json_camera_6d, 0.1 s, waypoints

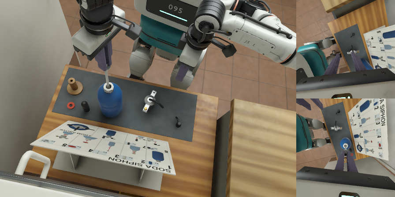R -122 -99 641, -10 38 92, -57 74 -36, 10. L 116 -92 760, -10 37 92, -42 82 -38, 48. Base. Camera 931, 10 -38 -92
{"right": {"position": [-0.122, -0.099, 0.641], "rotation": [0.819, 0.557, -0.139, -0.566, 0.741, -0.362], "gripper": 0.010}, "left": {"position": [0.116, -0.092, 0.760], "rotation": [0.902, 0.425, -0.079, -0.421, 0.824, -0.379], "gripper": 0.048}, "base": [0.000, 0.000, 0.000]}

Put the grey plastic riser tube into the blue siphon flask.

{"right": {"position": [-0.129, -0.070, 0.711], "rotation": [0.819, 0.556, -0.142, -0.566, 0.741, -0.361], "gripper": 0.000}, "left": {"position": [0.116, -0.092, 0.759], "rotation": [0.905, 0.418, -0.073, -0.413, 0.827, -0.382], "gripper": 0.048}, "base": [0.000, 0.000, -0.001]}
